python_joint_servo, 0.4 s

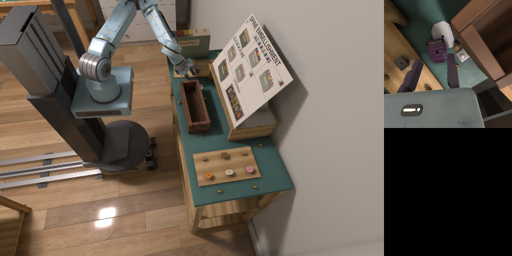R joints -64 65 -78 133 -60 -50 -45, 514 24 842, 48 -22 -85, -40 -92 1, 52. Torso joints 457. Base. Camera 413 -837 1670, 8 55 -83, 99 -9 4
arm.servo_j([-1.115, 1.131, -1.365, 2.317, -1.044, -0.866, -0.783])
arm.gripper.move(0.052)
torso.move(0.457)
base.move(0.000, 0.000, 0.000)

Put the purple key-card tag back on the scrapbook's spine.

arm.servo_j([-1.060, 1.184, -1.308, 2.260, -1.003, -0.853, -0.793])
